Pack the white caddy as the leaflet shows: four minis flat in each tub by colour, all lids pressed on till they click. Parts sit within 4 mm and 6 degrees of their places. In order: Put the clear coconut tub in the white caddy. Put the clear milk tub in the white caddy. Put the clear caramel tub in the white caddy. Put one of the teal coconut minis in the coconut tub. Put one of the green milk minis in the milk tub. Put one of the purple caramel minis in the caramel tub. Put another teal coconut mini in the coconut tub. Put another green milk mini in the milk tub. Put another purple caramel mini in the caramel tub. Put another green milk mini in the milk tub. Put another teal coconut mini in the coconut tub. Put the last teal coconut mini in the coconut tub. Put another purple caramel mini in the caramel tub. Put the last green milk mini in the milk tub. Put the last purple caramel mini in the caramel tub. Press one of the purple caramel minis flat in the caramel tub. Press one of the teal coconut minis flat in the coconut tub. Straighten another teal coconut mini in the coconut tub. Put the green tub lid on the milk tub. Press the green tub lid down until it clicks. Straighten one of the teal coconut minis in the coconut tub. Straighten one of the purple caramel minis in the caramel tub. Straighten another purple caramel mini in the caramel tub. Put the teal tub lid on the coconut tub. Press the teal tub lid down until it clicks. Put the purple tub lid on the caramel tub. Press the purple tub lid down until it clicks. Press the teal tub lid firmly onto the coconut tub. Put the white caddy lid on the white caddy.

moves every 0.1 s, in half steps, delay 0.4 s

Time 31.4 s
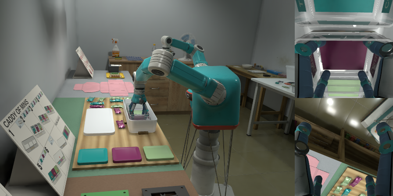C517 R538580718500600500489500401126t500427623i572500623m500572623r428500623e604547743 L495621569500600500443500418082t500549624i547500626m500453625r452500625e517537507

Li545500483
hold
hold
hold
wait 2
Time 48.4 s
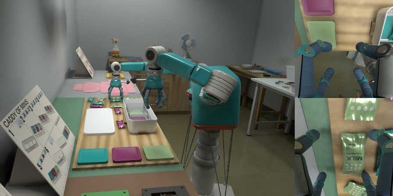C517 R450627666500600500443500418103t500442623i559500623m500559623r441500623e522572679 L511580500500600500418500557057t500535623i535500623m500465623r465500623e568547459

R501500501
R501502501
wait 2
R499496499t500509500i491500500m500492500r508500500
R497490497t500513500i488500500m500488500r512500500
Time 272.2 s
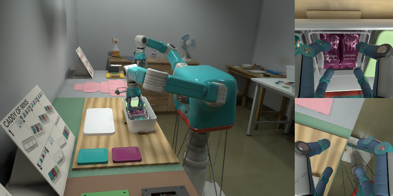C517 R491580689500600500596500473063t500461623i538500623m500538623r461500623e547547731 L491610571512599511417504556058t500536623i536500624m500464623r465500623e513554499

hold
hold
L494500503506500494500t500498500i497500500m500503500r502500500
L486504503510502490500t500495499i494500499m500507499r507500499
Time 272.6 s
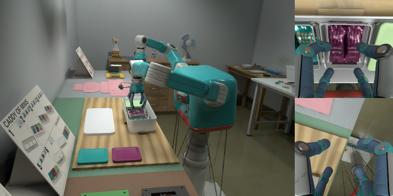C517 R491580689500600500596500473063t500461623i538500623m500538623r461500623e547547731 L493605570505600505417501555058t500536623i536500623m500464623r465500623e515548498

L482506504511502489500t500498500i498500500m500502500r502500500
L484508504511502489500t500495499i493500499m500508498r508500498
L493514504507502493500t500501500i501500500m500498500r498500500e496514501
L500526503
L503530503t500502501i503500501m500496501
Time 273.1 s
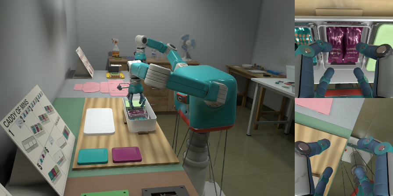C517 R491580689500600500596500473063t500461623i538500623m500538623r461500623e547547731 L491606570509599508417503556054t500534623i534500623m500466623r466500623e514550498

L504528501
L503522500
L503514500
hold
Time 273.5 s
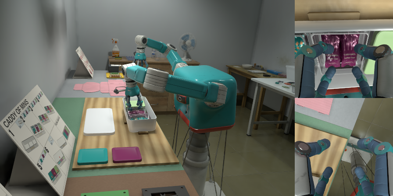C517 R491580689500600500596500473063t500461623i538500623m500538623r461500623e547547731 L489610571515598513418505557050t500532623i532500622m500469623r469500623e513554498

L501500501
hold
hold
L501500501
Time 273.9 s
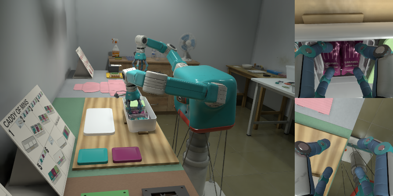C517 R491580689500600500596500473063t500461623i538500623m500538623r461500623e547547731 L490615571515598513418504557053t500533623i533500623m500467623r467500623e512557498

L503500503
L503500506
L504500507
L504500507
L504500507
hold
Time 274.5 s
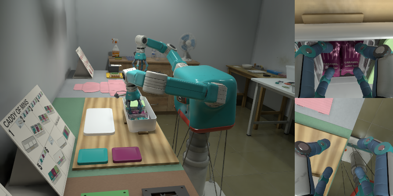C517 R491580689500600500596500473063t500461623i538500623m500538623r461500623e547547731 L490615572514598513418504557053t500533623i533500623m500467623r467500623e512557498

hold
Li498500500
hold
Lm500501500
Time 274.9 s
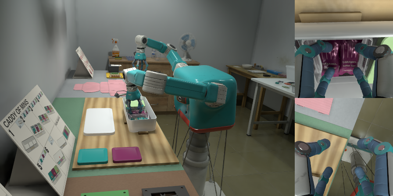C517 R491580689500600500596500473063t500461623i538500623m500538623r461500623e547547731 L490615573514598513418504557053t500533623i534500623m500467623r467500623e512556499

L504500499
L504500496i497500500
L503500494
L503500494
L503500494
L503500494
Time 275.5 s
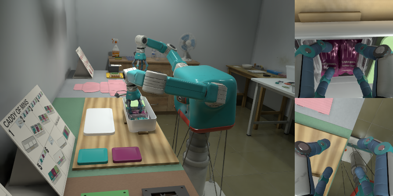C517 R491580689500600500596500473063t500461623i538500623m500538623r461500623e547547731 L490615573514598513418504557053t500533623i534500623m500467623r467500623e512556499

Li501500501m500499500
L501498499i502500501
L501496499
L501490499i503500501
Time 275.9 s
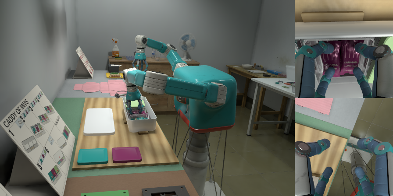C517 R491580689500600500596500473063t500461623i538500623m500538623r461500623e547547731 L490615571514598513418504557052t500533623i531500623m500467623r467500623e512557498

L500480500
L500472500i501500500
L506470500496500504500
L510468499490500510500i500500499
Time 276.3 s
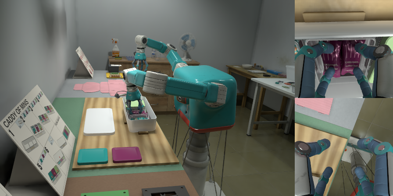C517 R491580689500600500596500473063t500461623i538500623m500538623r461500623e547547731 L490615571515598513418505557052t500533623i532500623m500467623r467500623e513556498

L511468500489500514500
L511470500490500513500
L507482499
L504492499499500501500
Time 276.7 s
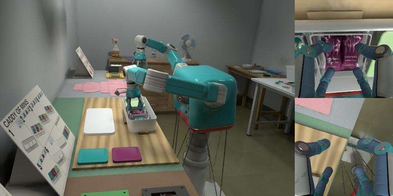C517 R491580689500600500596500473063t500461623i538500623m500538623r461500623e547547731 L491610571513598512418504557053t500533623i533500624m500467623r467500623e513554498

hold
hold
Lt500510499i491500500m500490500r508500500
Lt500524500i492500501m500484501r508500501
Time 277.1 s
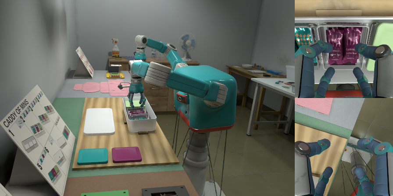C517 R491580689500600500596500473063t500461623i538500623m500538623r461500623e547547731 L492605570505600506418501557053t500533623i533500623m500467623r467500623e515548499

Lt500521500i492500501m500484501r508500501
L501498501t500524497i491500500m500484500r509500500
Lt500521495m500484498
Lt500518495m500484497
Lt500512497m500484497
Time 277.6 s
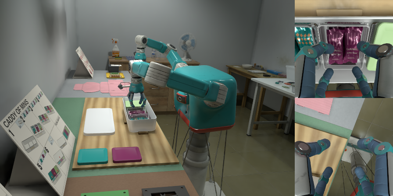C517 R491580689500600500596500473063t500461623i538500623m500538623r461500623e547547731 L492605570505600505418501557068t500542623i529500623m500460623r471500623e515548499

Lt500508498m500484496
Lt500507499m500485495
Lt500506498m500487495
Lt500507498m500490496
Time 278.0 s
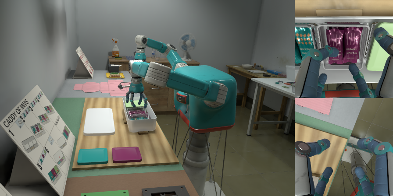C517 R491580689500600500596500473063t500461623i538500623m500538623r461500623e547547731 L492605570505600505418501557115t500570620i521500623m500441623r479500623e515548499

Lt500507497m500493497
L501498499500504500500t500506497m500494498
L506502489503530503500t500507497m500495498
L511508477504556504500t500506497m500495498
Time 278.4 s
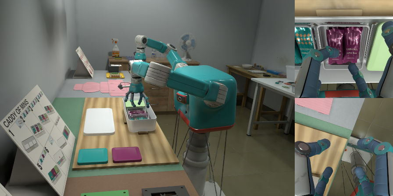C517 R491580689500600500596500473063t500461623i538500623m500538623r461500623e547547731 L492605570505600505418501557126t500579618i520500623m500424618r480500623e515548499

L513512473506566506500t500506497m500495498
L513512473506570506500t500507494m500495498
L513510473506570506500m500495498
L511510475506564506500t500503497m500495497e510516470
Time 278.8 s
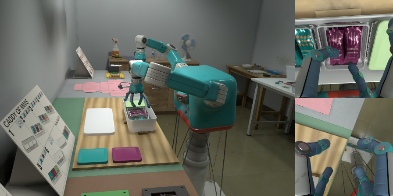C517 R491580689500600500596500473063t500461623i538500623m500538623r461500623e547547731 L493605569505600506424500565126t500587614i520500623m500416615r480500623e515549498

L507506484504540504500e507508482
Lt500501500e504498493
hold
Lt500499500
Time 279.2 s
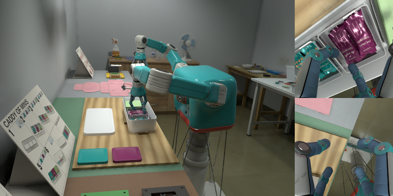C517 R491580689500600500596500473063t500461623i538500623m500538623r461500623e547547731 L495608563505600507466495594126t500596609i520500623m500409612r480500623e516554490

L501498501500500500500t500499501
L503512503501500501500t500498501
L503524503503500500500t500497501
L503524500503500500500t500498501
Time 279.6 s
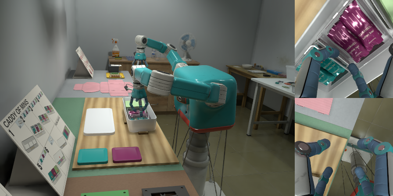C517 R491580689500600500596500473063t500461623i538500623m500538623r461500623e547547731 L496610561504600508484492598126t500598607i520500623m500406610r480500623e517554488

L503516500
L503510500
L503510500
L501506501
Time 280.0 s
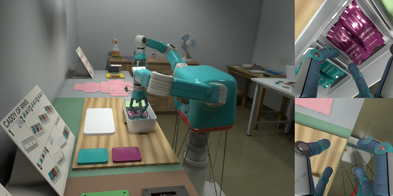C517 R491580689500600500596500473063t500461623i538500623m500538623r461500623e547547731 L496612562504599510484491598126t500595609i520500623m500406610r480500623e517556488

L501500504t500501499
Lt500502499
L500496503
L500496503t500502499
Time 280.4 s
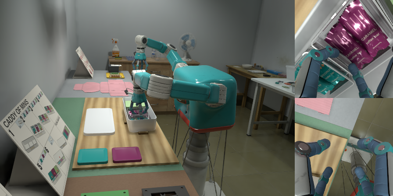C517 R491580689500600500596500473063t500461623i538500623m500538623r461500623e547547731 L496616562504599510484491598126t500594609i520500623m500406610r480500623e517558487

L501496504
L501498504t500499500
L500498503
Lt500498501
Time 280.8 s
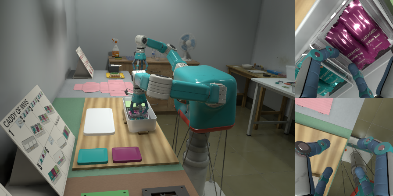C517 R491580689500600500596500473063t500461623i538500623m500538623r461500623e547547731 L496616562504599510484491598126t500596608i520500623m500406610r480500623e516558488

Lt500498501
hold
hold
L501492499r500500501
